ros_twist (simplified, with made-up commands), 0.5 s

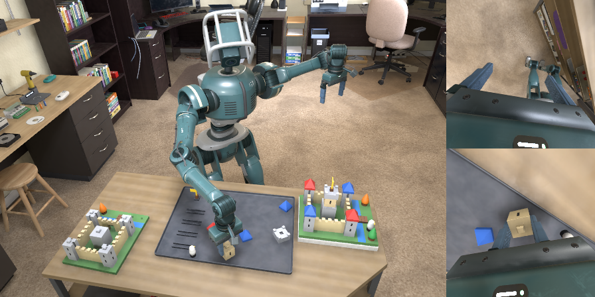R 600 -409 42, 0 0 -100, 1 -100 0, 39. L 359 342 315, 0 0 -100, 0 -100 0, 110. Base. Camera 1262 -794 1006, -71 42 -57, 54 84 -5

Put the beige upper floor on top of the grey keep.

right_twist: {linear: {x: -0.123, y: -0.143, z: 0.114}, angular: {x: -0.01, y: 0.01, z: -0.33}}
right_gripper: {position: 0.028}
left_twist: {linear: {x: 0.000, y: 0.000, z: 0.000}, angular: {x: 0.00, y: 0.00, z: 0.00}}
left_gripper: {position: 0.110}
cmd_vel: {linear: {x: 0.000, y: 0.000}, angular: {z: 0.000}}
